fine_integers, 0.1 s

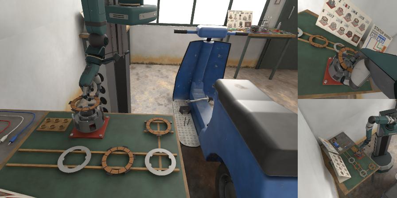R 161 -444 120, 14 2 -99, -2 -100 -3, 7, tips 17 31 107, 18 62 108, 6 45 63. Base. Camera 608 -852 499, -37 75 -55, 89 46 3
16096,-44433,11987,-31092,305,-2187,692,1679,3131,10664,1785,6160,10791,638,4486,6283,0,0,0

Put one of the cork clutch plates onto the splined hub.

16257,-44444,11347,-31103,332,-2245,0,1716,3641,10439,1904,5518,10509,640,4492,6280,-27,0,-5
